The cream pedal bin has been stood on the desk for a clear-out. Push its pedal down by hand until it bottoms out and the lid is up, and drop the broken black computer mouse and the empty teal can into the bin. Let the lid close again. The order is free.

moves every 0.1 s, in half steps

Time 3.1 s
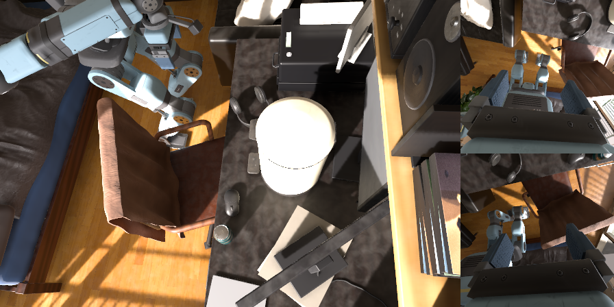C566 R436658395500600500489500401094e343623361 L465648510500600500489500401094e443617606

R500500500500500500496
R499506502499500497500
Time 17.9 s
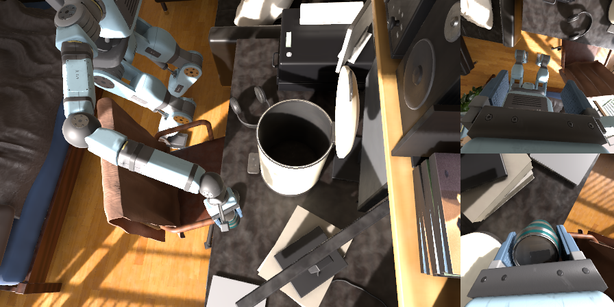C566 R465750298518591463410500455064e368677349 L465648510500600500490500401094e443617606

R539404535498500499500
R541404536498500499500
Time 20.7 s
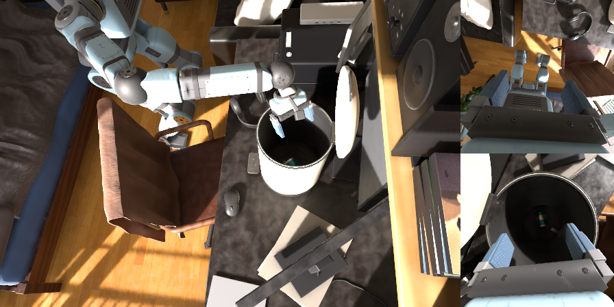C566 R521712358523588457412500453094e411662372 L465648510500600500490500401094e443617606

hold
R496490498500502500500
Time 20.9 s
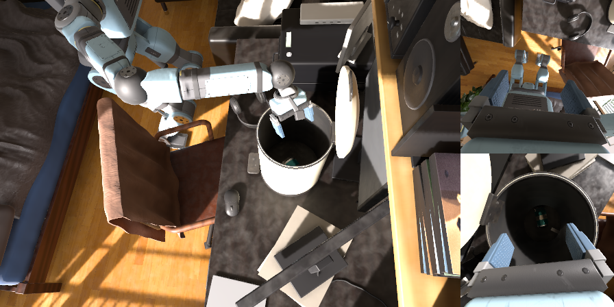C566 R521712358523588457412500453094e411662372 L465648510500600500490500401094e443617606

R489478495502504501500
R473462488504506502500
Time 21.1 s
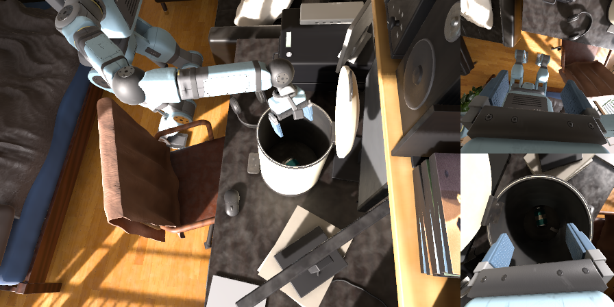C566 R519708358522588458411500455094e410661371 L466648510500600500489500401094e443617606

R454454480505510504500
R431464467508512506500
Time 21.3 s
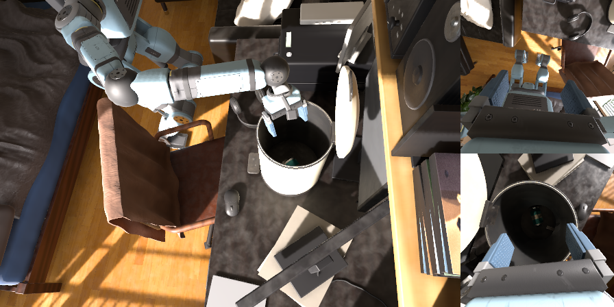C566 R515704356519589458410500457094e406659369 L466648510500600500490500401094e443617606

R414482457508514506500
R406502451508514506500
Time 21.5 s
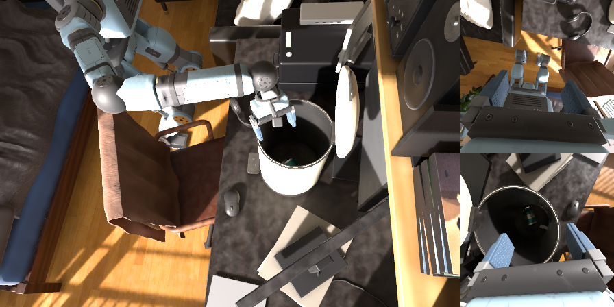C566 R503702350514591461407499463094e398658363 L465648510500600500490500401094e443617606

R405518453508514506500
R407534454506514505500
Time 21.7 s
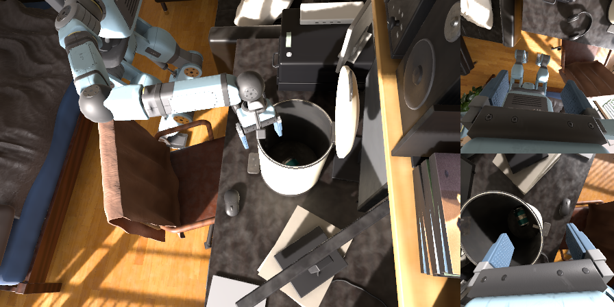C566 R495704346512592462406498467094e390660358 L465648510500600500490500401094e443617606

R411546458506514505500
R421564465509514504500e436522471
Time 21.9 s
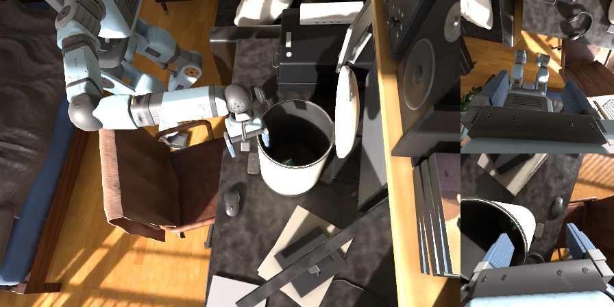C566 R485708341508593464404497472094e381663354 L465648510500600500490500401094e443617606

R434578471509514504500
R444588477507514503500
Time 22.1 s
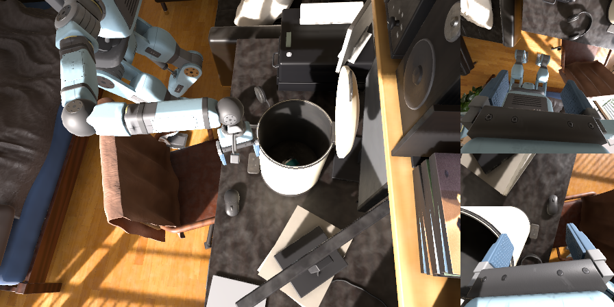C566 R476719337504594467402497478094e375665351 L465648510500600500489500401094e443617606

R455596484506512501500
R464600488506512501500
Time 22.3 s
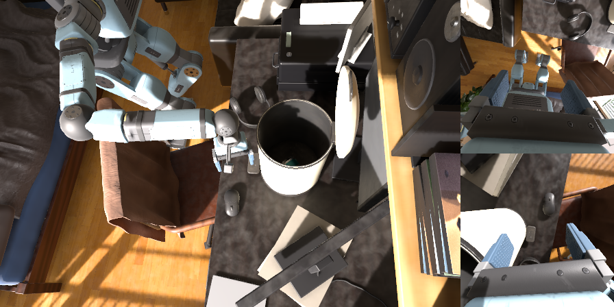C566 R471730336503595469402497483094e372669350 L465648510500600500490500401094e443617606

R471602491506510501500
R476604496506510501500
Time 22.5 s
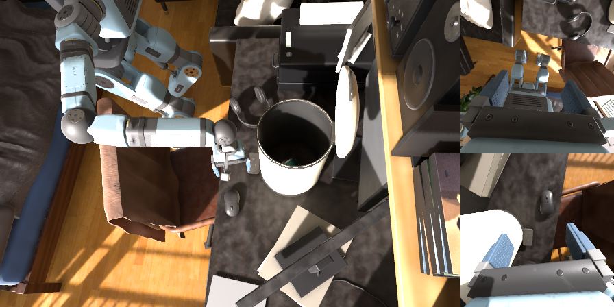C566 R468742335501596472401497487094e371672349 L465648510500600500490500401094e443617606

R477606496506510501500e508520501
R479604497504510500500
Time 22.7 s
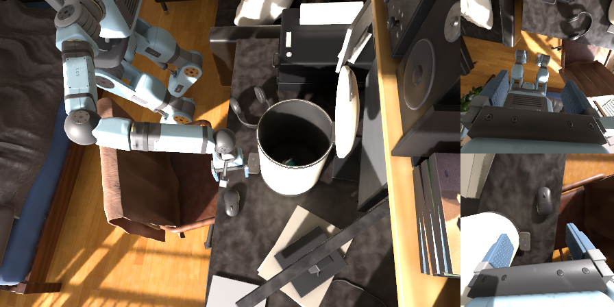C566 R466754335500596474400497490094e371674350 L465648510500600500490500401094e443617606

R479604497504510500500
R480604495506510501500
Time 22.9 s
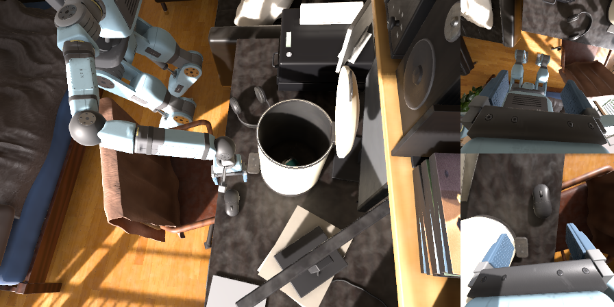C566 R463765334499597475400497494094e373677350 L465648510500600500490500401094e443617606

R483602494504510500500
R488592492504510500500
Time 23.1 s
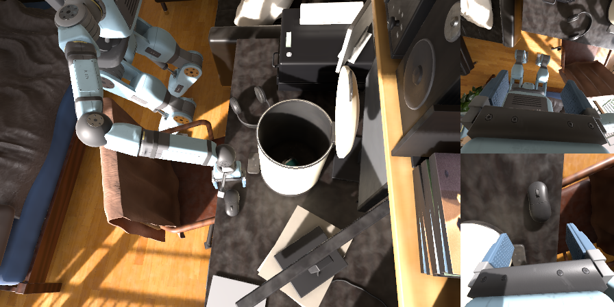C566 R461777333498597477400497498094e375681351 L465648510500600500490500401094e443617606

R493576490504508500500e528526510
R497552492503506499500e525516509
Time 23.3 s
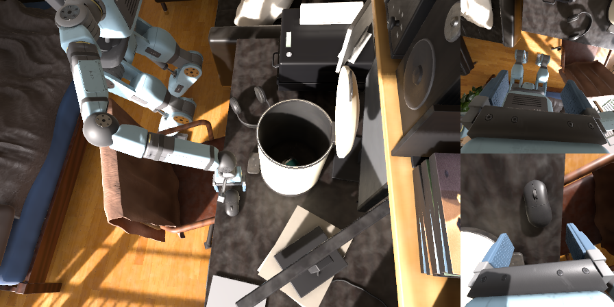C566 R461784332497598479400497501094e378684352 L465648510500600500490500401094e443617606

R498530495
R499514497
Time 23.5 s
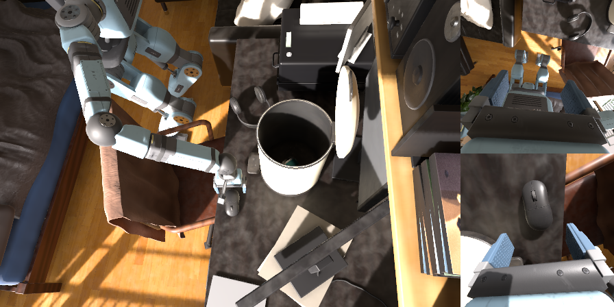C566 R461787332497598479400498502094e380685353 L465648510500600500490500401094e443617606

hold
hold
hold
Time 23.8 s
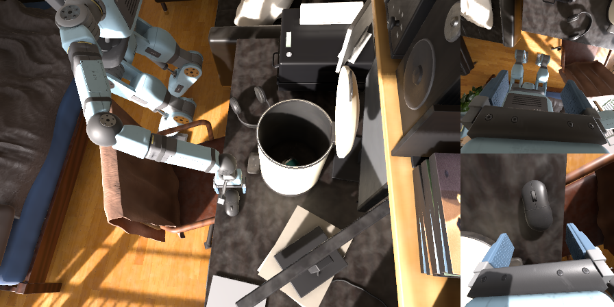C566 R461787332497598479400498502094e380685353 L465648510500600500490500401094e443617606

R498504495
R496512489
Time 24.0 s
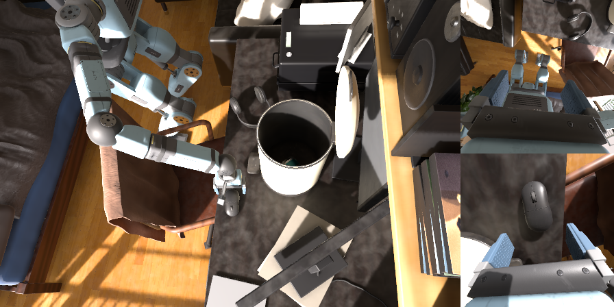C566 R460788331497598479400498502094e380686353 L465648510500600500490500401094e443617606

R496526480500502500500
R495538472
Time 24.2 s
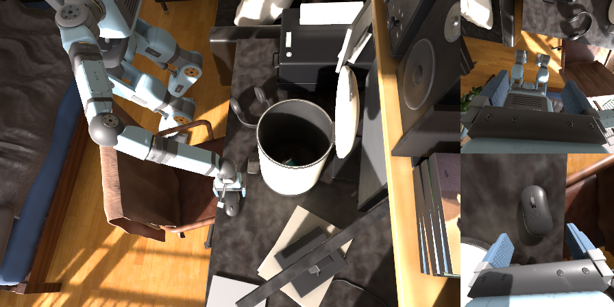C566 R460791329497598479400498503094e381687353 L465648510500600500490500401094e443617606

R495544472
R495548476500502500500
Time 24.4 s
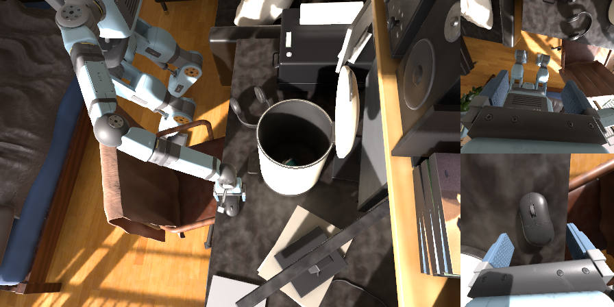C566 R459796325497598479400498503094e383690354 L465648510500600500490500401094e443617606

R497548481
R499544487500500500489
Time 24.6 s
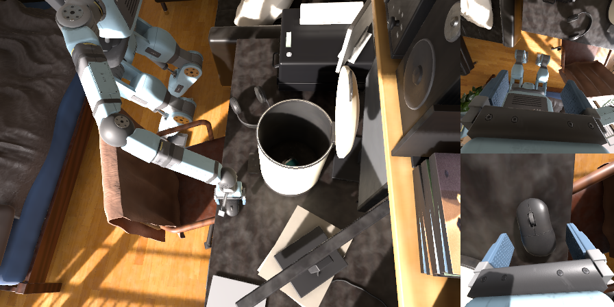C566 R459800324497598479400497504094e385693356 L465648510500600500490500401094e443617606

R498534490
R500522496
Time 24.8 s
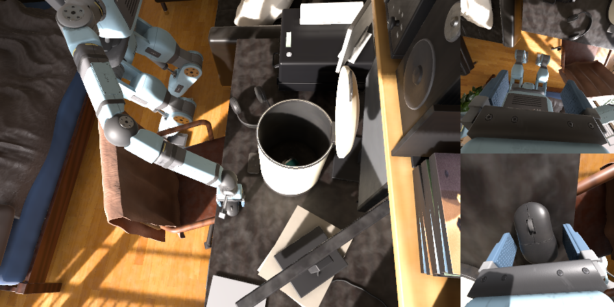C566 R459805323497598479400497504083e387696357 L465648510500600500490500401094e443617606

hold
hold
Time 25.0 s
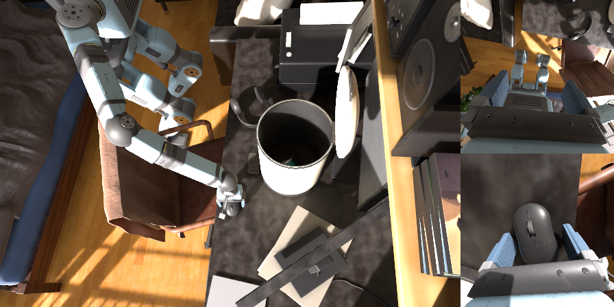C566 R459806323497598479400497504083e387697357 L465648510500600500490500401094e443617606

R500500500500500500473
hold
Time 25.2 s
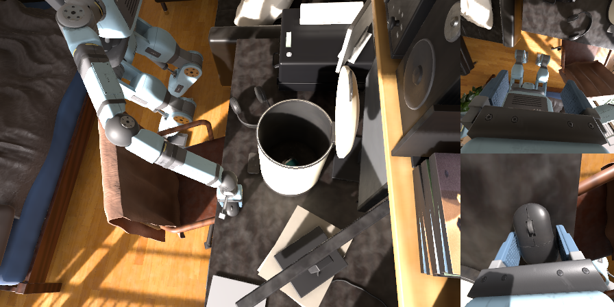C566 R459805323497598479400498504063e387697357 L465648510500600500490500401094e443617606

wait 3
R500500500500500500490
hold
hold
R500490500
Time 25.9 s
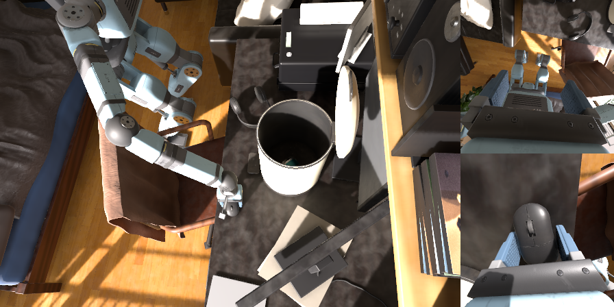C566 R459805323497598479400497504063e387697357 L465648510500600500490500401094e443617606

R500474500
R502450501
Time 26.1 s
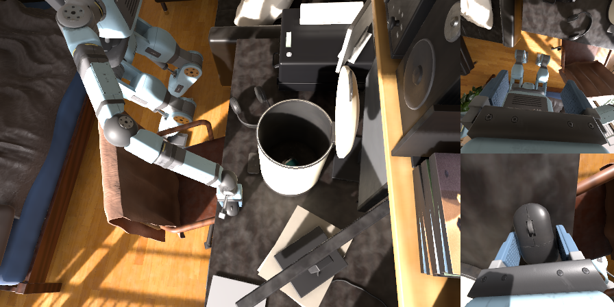C566 R459804323497598479400497504063e386695357 L466648509500600500490500401094e443617606

R504426502500498500500
R513408506498494499500e475450482
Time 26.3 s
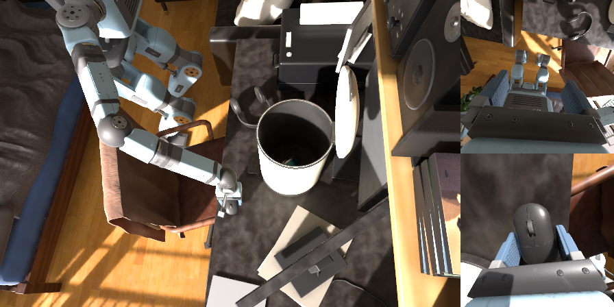C566 R459798323497598479400498503063e383691354 L466648509500600500490500401094e443617606

R521398507495492498500e476446485
R525396509494490499500
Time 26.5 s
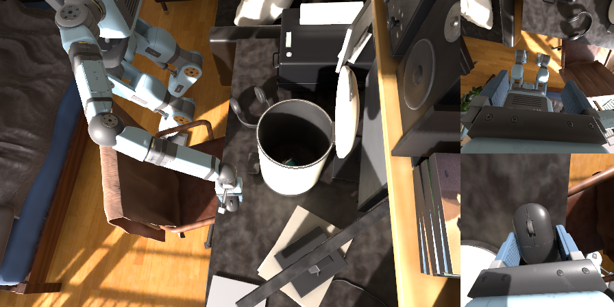C566 R462784324499597477400499500063e380685353 L465648510500600500490500401094e443617606

R526396510494490499500
R526396510495490498500
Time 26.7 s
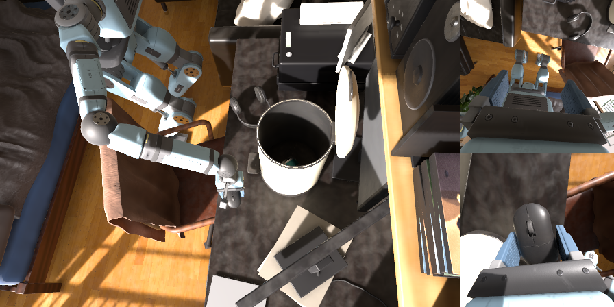C566 R465772325500597475400499496063e378681352 L465648510500600500490500401094e443617606

R526396510495488498500
R526396510494488499500
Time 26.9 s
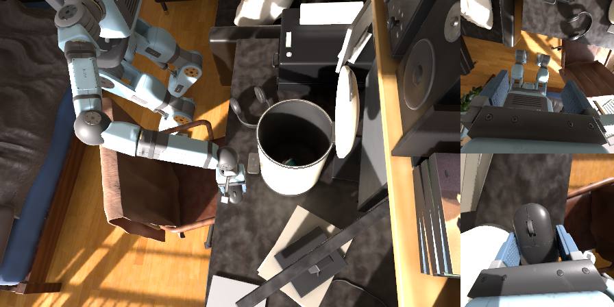C566 R467761326502596473400500491063e375677351 L465648510500600500490500401094e443617606

R528394510494490499500
R526396510494490499500e496468500
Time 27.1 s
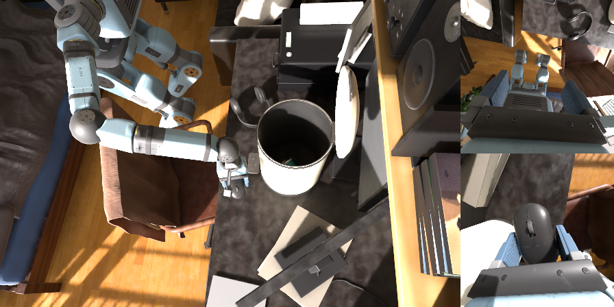C566 R471749327504595470401500487063e374675350 L465648510500600500490500401094e443617606

R528396510495488498500e497468501
R532396512495488498500e503470503
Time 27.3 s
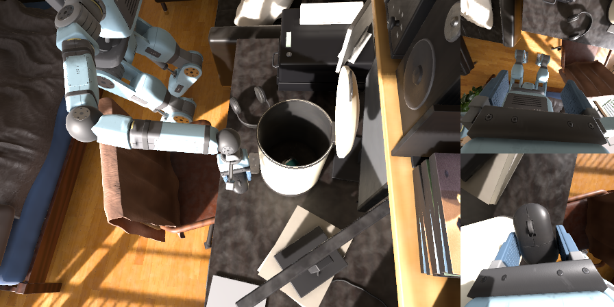C566 R474737328506595469402500482063e374671350 L465648510500600500490500401094e443617606

R537400516494488499500
R546408525492488499500
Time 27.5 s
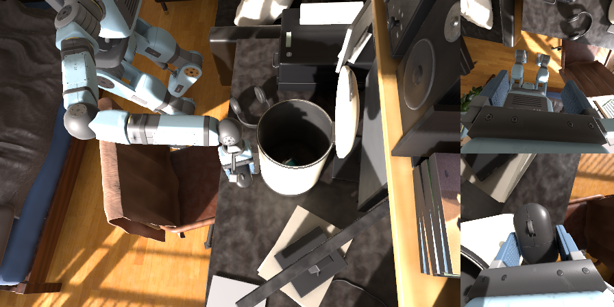C566 R477726330508594467402500478063e375668351 L465648510500600500490500401094e443617606

R555416533492486499500
R566432543493486497500
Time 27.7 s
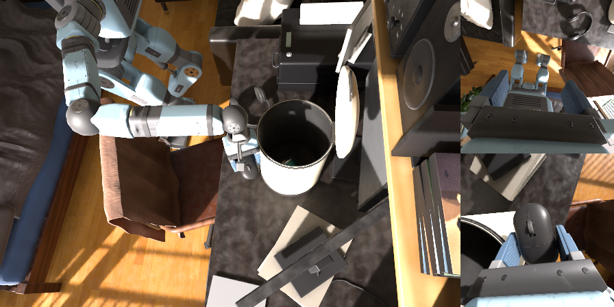C566 R483717333510593464404500473063e379665353 L465648510500600500490500401094e443617606

R577450552493486497500
R583474559492486499500
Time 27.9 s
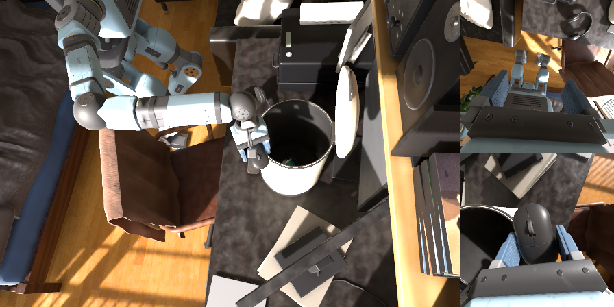C566 R492711339513592463405501468063e386663356 L465648510500600500490500401094e443617606

R586496563493488497500e578484541
R587512565495490498500
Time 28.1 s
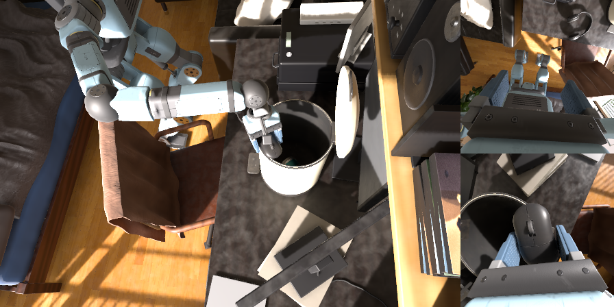C566 R501710346516591461407500463063e394661360 L465648510500600500490500401094e443617606

R584520562495490498500
R571530552496492498500
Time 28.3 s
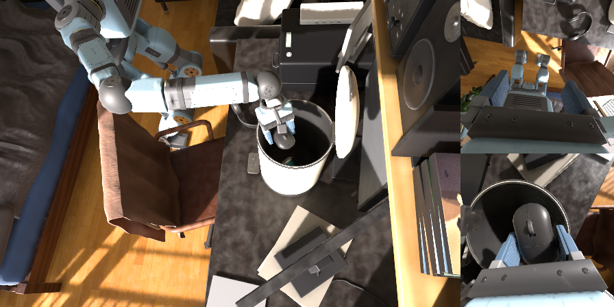C566 R511712353518590460408500460063e403661366 L465648510500600500489500401094e443617606

R556534541496496498500
R536530527498498499500
